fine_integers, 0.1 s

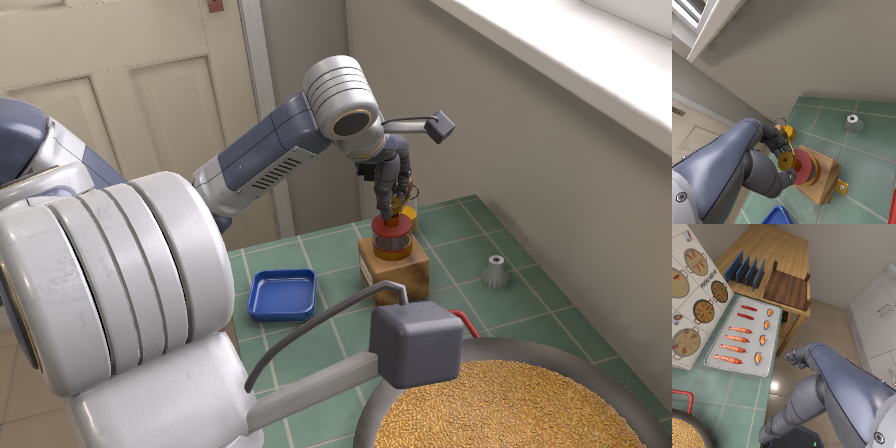R 458 -256 279, 25 18 -95, -2 -98 -19, 96, tips 15 -12 123, 21 106 124, 4 106 125, -13 107 122, -28 104 102. L 536 347 156, 0 0 -100, -37 -93 0, 20, tips 15 -30 124, 23 -66 125, 6 -65 125, -10 -43 56, -22 -42 51. Base. Camera 481 -352 633, -3 81 -58, 100 -3 -8
45850,-25629,27918,-29290,622,-3770,9600,1493,-1203,12306,2112,10564,12424,394,10632,12532,-1255,10668,12163,-2814,10436,10223,53611,34653,15643,30795,-5966,21,2041,1520,-3011,12362,2320,-6633,12498,560,-6472,12515,-1035,-4253,5614,-2178,-4212,5093,0,0,0

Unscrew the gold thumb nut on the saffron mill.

45837,-25657,27921,-29270,621,-3782,9600,1492,-1200,12307,2113,10562,12425,393,10631,12533,-1256,10666,12164,-2815,10434,10224,53680,34523,15796,31340,-1800,-23,546,1814,-4706,11814,2233,-5578,12199,569,-5323,12066,-1057,-4284,5601,-2138,-4213,5093,-8,-7,-5
